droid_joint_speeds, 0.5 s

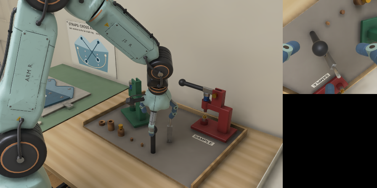R joints 28 5 121 35 43 -74, 385 -122 151, 26 22 -94, 89 32 32, 99, tips 0 -62 147, 48 28 147, -49 28 147. Torso joints 207. Base. Camera -285 -564 653, 71 54 -45, 59 -81 -3

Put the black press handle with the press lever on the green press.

[0.00, -0.02, 0.00, -0.08, 0.06, 0.21, 0.56, 0.000, 0.025, 0.000, -0.029, -0.017, 0.000, 0.031, -0.017, 0.000, 0.000, 0.000, 0.000, 0.000]
